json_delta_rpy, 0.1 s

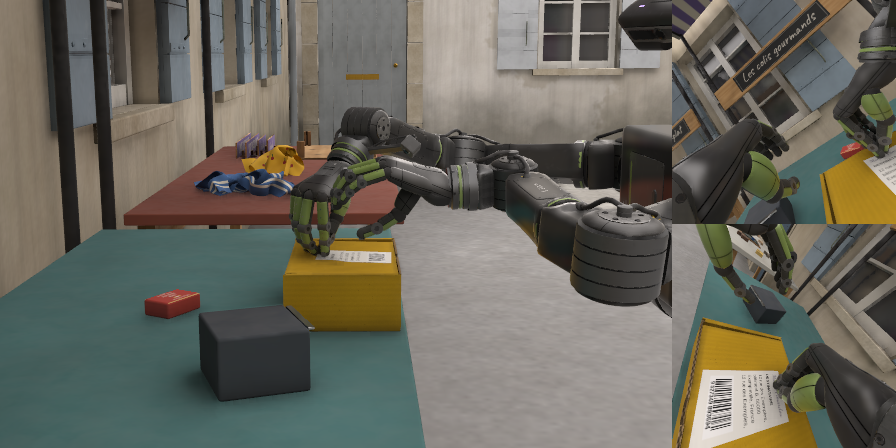R 590 11 97, 11 14 -98, 56 81 18, 0, tips 13 45 122, 22 49 125, 3 50 125, -13 48 122, -27 50 110. L 544 143 169, 77 -1 -64, -64 1 -77, 40, tips 15 -19 125, 21 -74 125, 4 -74 125, -13 -75 121, -28 -76 110. Base. Camera 542 1395 390, 2 -98 -18, -100 -2 -1

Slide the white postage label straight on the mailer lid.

{"right": {"position": {"x": -12.2, "y": -0.8, "z": -0.5}, "rotation": {"roll": 0.1, "pitch": -0.1, "yaw": -0.1}}, "left": {"grip": 0.42}}
